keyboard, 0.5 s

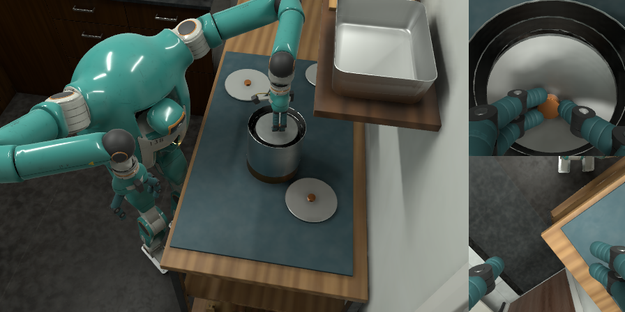R -249 939 571, 0 100 -1, 69 0 72, 82, tips 0 -50 146, 12 49 147, -12 49 147. L 136 997 896, 2 100 -4, -7 5 100, 11, tips 0 19 144, 12 -8 146, -12 -10 146. Base. Camera 2051, 0 79 61, 100 0 0

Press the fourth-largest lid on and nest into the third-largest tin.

L> f8 x11
